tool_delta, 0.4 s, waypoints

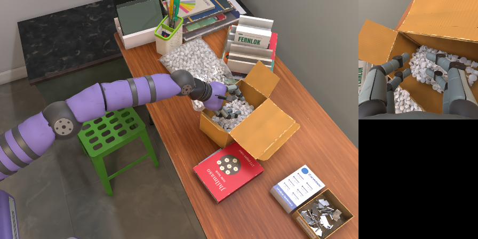R 182 809 592, 73 66 18, -29 53 -80, 31, tips 18 -24 147, 18 23 147, -18 23 147, -18 -23 147. Camera 917, -1 83 55, 100 1 0

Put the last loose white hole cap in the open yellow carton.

R500470432499501493501t500500501i500501500m500502500r500499500
